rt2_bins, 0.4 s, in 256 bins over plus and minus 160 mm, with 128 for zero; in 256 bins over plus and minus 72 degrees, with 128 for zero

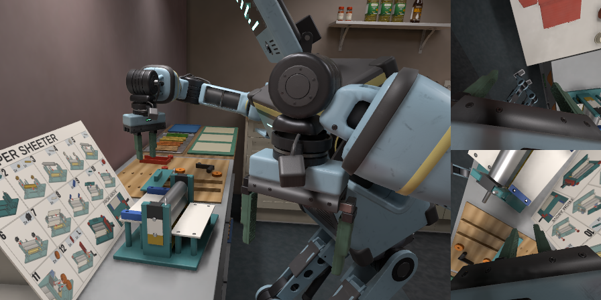R 510 -173 197, -1 0 -100, 87 49 -1, 32. L 329 418 240, 0 0 -100, 70 -71 0, 110. Base. Camera 506 747 471, -24 -93 -27, -97 24 3

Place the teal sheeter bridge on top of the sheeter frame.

0 117 65 109 128 128 98 182 128 128 128 128 128 128 0 128 128 128
